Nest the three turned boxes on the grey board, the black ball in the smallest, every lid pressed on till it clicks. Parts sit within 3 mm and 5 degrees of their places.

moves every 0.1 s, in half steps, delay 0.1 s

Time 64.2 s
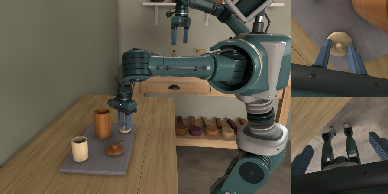C519 R545530560500600500557500582110e609493594 L479617491500600500430500571032e495533424

hold
L500500500500500500468
hold
hold
hold
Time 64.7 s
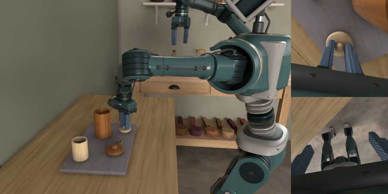C519 R545530560500600500557500582110e609493594 L479617491500600500430500571017e495533424

hold
hold
L500488500
L499464497
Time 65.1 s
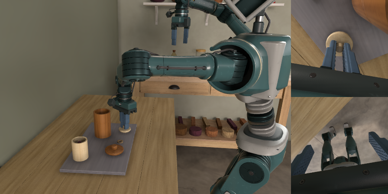C519 R545530560500600500557500582110e609493594 L479617491500600500430500571014e495533424

L498434495
L495410491e510462478
L489398484
L483396473
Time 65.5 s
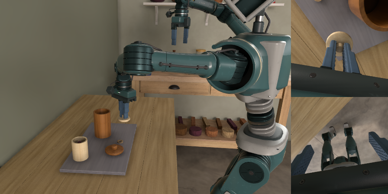C519 R545530560500600500557500582110e609493594 L478601490499600500430499571014e497528420

L476404459
L465414446
L455434433
L449456421
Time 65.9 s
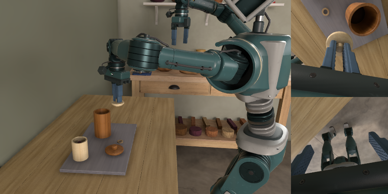C519 R545530560500600500557500582110e609493594 L471579478500600500429500571014e502523409

L443478415e523504456
L441500409
L440516411
L442530412
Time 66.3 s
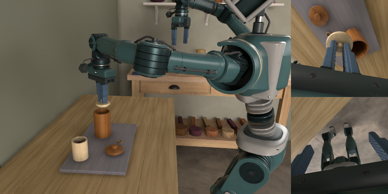C519 R545530560500600500557500582110e609494594 L460577460500600500429500571014e506525402

L446542418500500500500
L450552424
L456554435
L465552450
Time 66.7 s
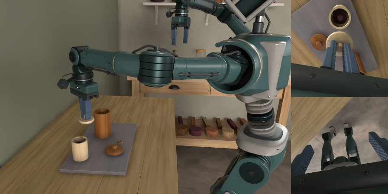C519 R545530560500600500557500582110e609493594 L449587442501600500430500571014e508529398

L477542466
L490530483
L496518494
hold
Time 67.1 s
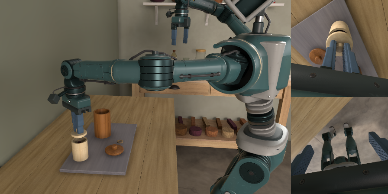C519 R545530560500600500557500582110e609493594 L445595436500600500430500571014e508532397

hold
hold
hold
L499510502
L501520503e499498502
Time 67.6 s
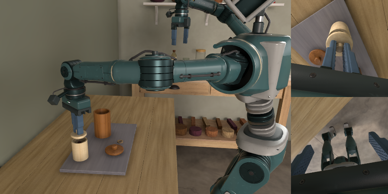C519 R545530560500600500557500582110e609493594 L445596436500600500430500571014e508532397

L502524501e499496502
L500522500
L500526500501500498500
L500530500502500496500
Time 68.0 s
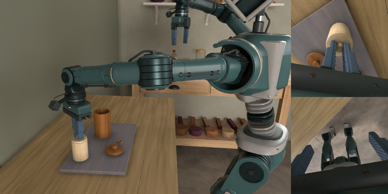C519 R545530560500600500557500582110e609493594 L445600436500600500430500571014e508532398

L502544501500500496500
L503556499501500494500
L503558499
L492508499501500498500
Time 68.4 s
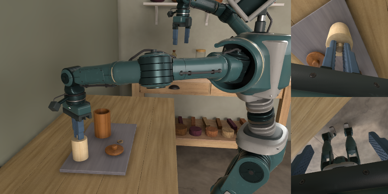C519 R546530560499600500557500582110e609493594 L445601436501600501429500571014e506532399

L492510499
L493510501
hold
hold
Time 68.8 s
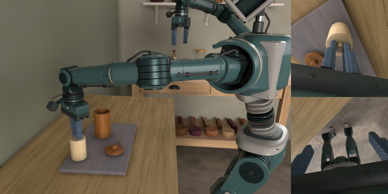C519 R545530560499600500557500582110e609493594 L443601437500600501429499571014e506532399

hold
L502508496
L502506496
L502504496
L502502496
L503484499
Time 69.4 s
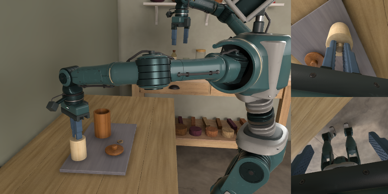C519 R545530560500600500557500582110e609493594 L443601437501600501430499571014e506532399

L503460503
L507430520
L514410539
L519410556
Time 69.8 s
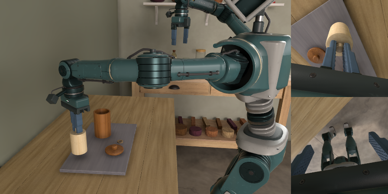C519 R545530560500600500557500582110e609493594 L444592438501600501429500571014e507531399

L525420569498500499500e489466526
L528432582
L529442589
L531454594500500500500
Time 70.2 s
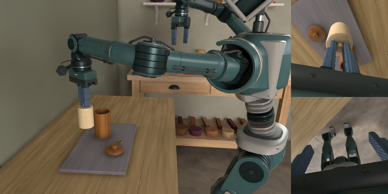C519 R545530560500600500557500582110e609493594 L449574453501600500429501571014e504524404

L531466596
L530484587
L524500571500500500500e488484543
L515512546
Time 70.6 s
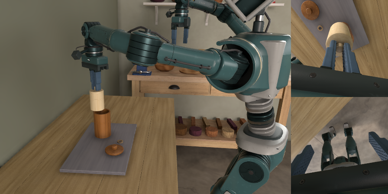C519 R545530560500600500557500582110e609493594 L455567474501600500429501571014e500519415

L508516523
L503514508
hold
hold
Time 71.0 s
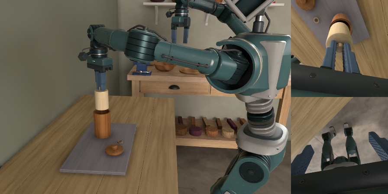C519 R545530560500600500557500582110e609493594 L457570480501600500429501571014e499519419

hold
hold
L500500500
L498510499502500501500
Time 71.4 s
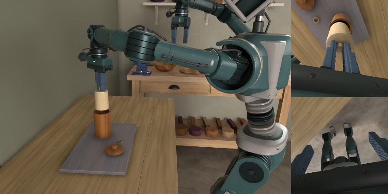C519 R545530560500600500557500582110e609493594 L457570480501600500429501571014e499519419

L496524498504500502500
L498544499
L499562502
L499572502
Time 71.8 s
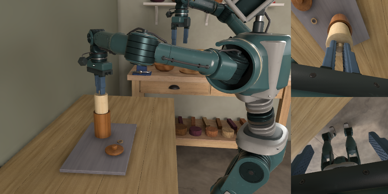C519 R545530560500600500557500582110e609493594 L457575480500600501429499571014e499521418

L500574500
L501574498
L500568500
L500550500e498508506
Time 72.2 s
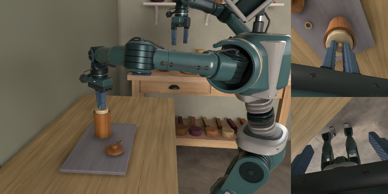C519 R545530560500600500557500582110e609493594 L457592480500600501429499571014e498527418

L500530500e498502504
L500512500
L500506500
hold
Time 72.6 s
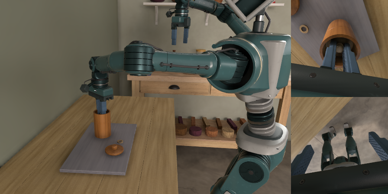C519 R545530560499600500557500582110e609493594 L457599480500600501429499571014e497528419

hold
L500506500500500500512
hold
hold
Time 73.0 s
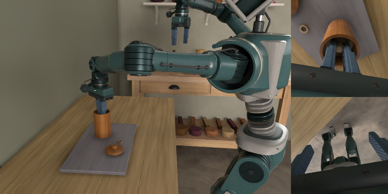C519 R545530560500600500557500582110e609493595 L456599480500600502429499571019e497528419

hold
L502504496
L502488496
L502468496
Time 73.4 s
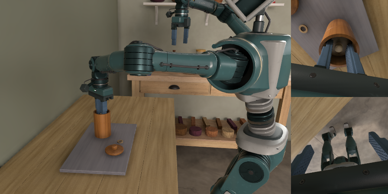C519 R545531560500600500557500582110e609493595 L456599480500600501429499571026e497528419

L503448497
L507444490
L515454465
L528472440
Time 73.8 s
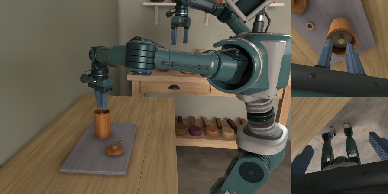C519 R545530560500600500557500582110e609493595 L458588479500600502429499571026e498526417

L536496422
L539516414
L538534416
L538546423
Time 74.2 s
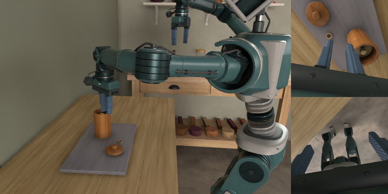C519 R545530560500600500557500582110e609493595 L466588462500600502429499571026e506528401

L532560435
L524566449
L515562465498500499500
L509554480
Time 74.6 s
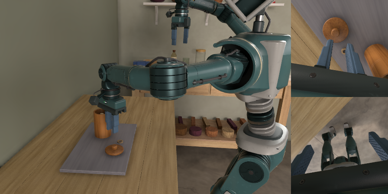C519 R545530560500600500557500582110e609493595 L473603448500600501429499571026e516535388

L504538491496500500500
L502524496
hold
hold
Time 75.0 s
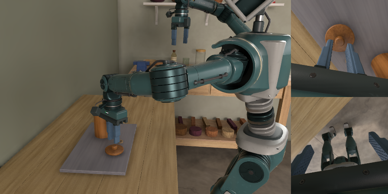C519 R545530560500600500557500582110e609493595 L473609447500600499429501571026e516536388

hold
L502514501500500500512
L502528501
L500534500
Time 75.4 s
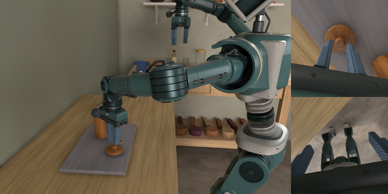C519 R545530560500600500557500582110e609493595 L474611447500600499429501571032e516536388

L500532500
L499522502
L500514500
L500506500
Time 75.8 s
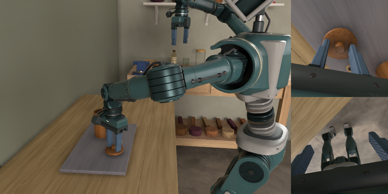C519 R545530560500600500557500582110e609493595 L474617447500600499429501571038e514537390

hold
hold
L500504500500500500462
hold
hold
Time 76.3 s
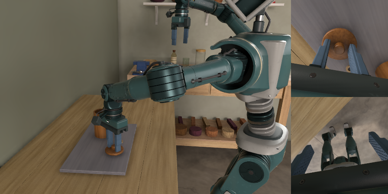C519 R545530560500600500557500582110e609493595 L473617447500600500429500571032e514537390

L501504498
hold
hold
L501492498
L500470500
